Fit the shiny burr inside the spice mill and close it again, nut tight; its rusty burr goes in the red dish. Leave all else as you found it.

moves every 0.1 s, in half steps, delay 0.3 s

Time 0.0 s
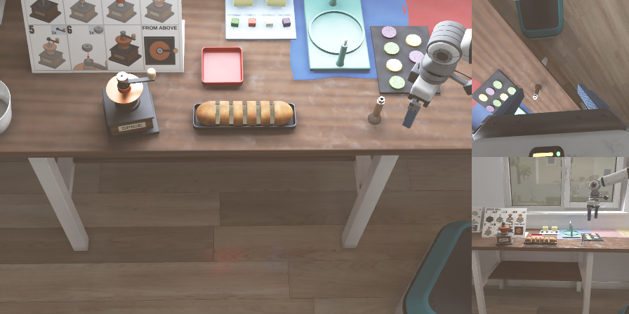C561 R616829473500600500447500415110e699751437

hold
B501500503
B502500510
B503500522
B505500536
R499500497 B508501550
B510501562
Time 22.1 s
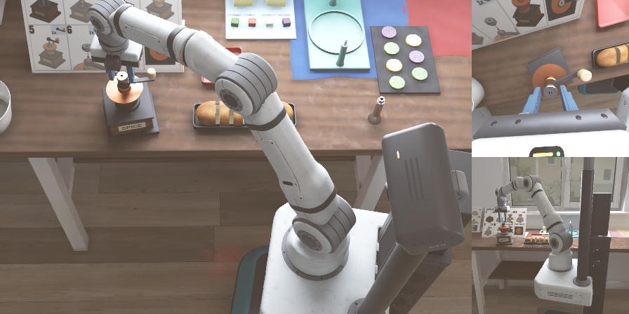C561 R439842497499600500598500478038e514769443

R500500500500612500500
R500500500500612500500
R500498500500610500500
R500498500500610500500
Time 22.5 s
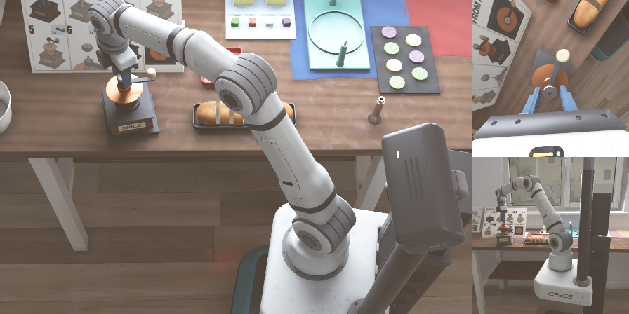C561 R439842497500600500552500415038e514769444

R500498500500612500500
R500500500500612500500
R500500500500612500500
R500500500500612500500
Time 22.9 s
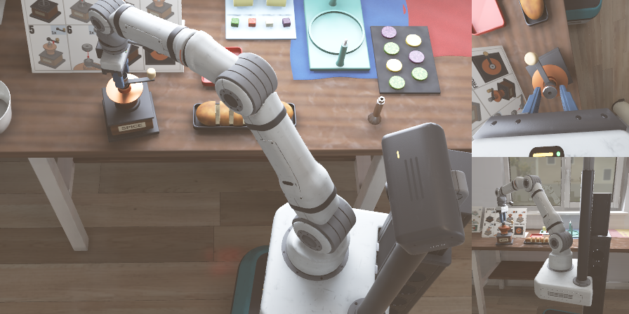C561 R439841498500600500477500403038e514769443

R500500500500612500500
R500500500500610500500
R500500500500610500500
R500500500500612500500
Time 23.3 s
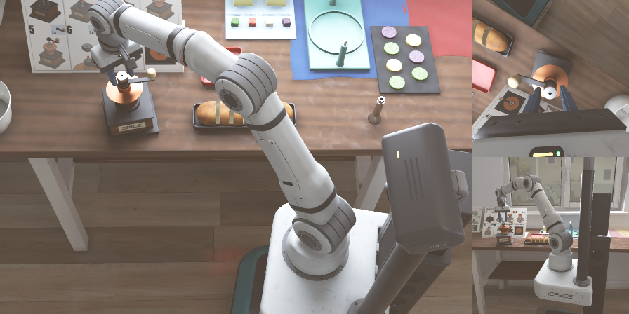C561 R439842498500600500414500449038e514769443

R500500500500612500500
R502500501500612500500
R502500501500612500500
R500498500500604500500
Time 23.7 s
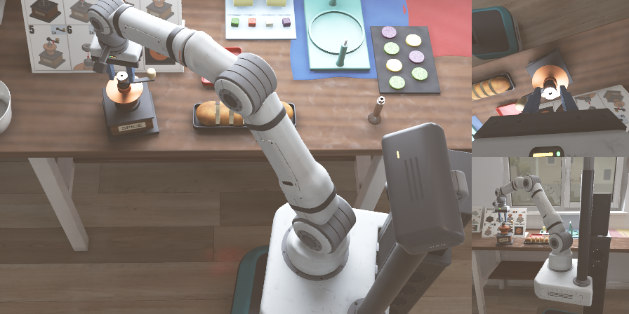C561 R439842498500600500403500525038e514769443

R500498500500568500500
hold
hold
hold
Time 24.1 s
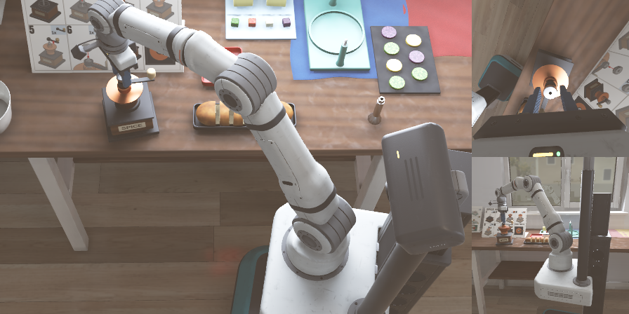C561 R439842498500600500446500584038e514769444

R501500498500500500462
hold
hold
hold
hold
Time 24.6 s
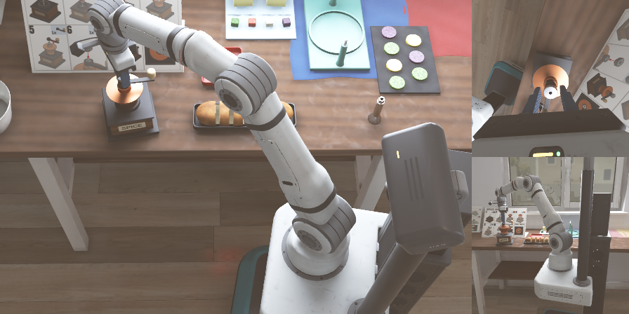C561 R440842498500600500451500587035e514769444

hold
R501500498500476500500
R501500498500432500500
R501500498500398500500
R501500498500386500500
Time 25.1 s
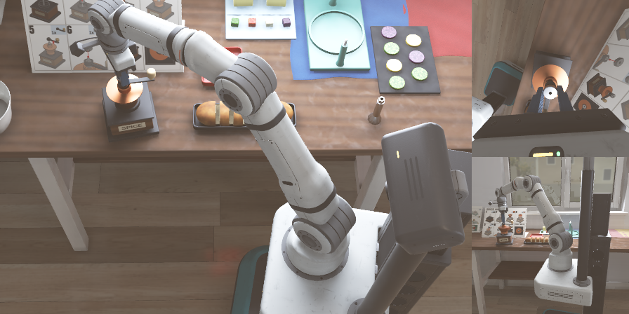C561 R439842498500600500451500587026e514769444

R501500498500384500500
R501500498500384500500
R501500498500384500500
R501500498498384499500
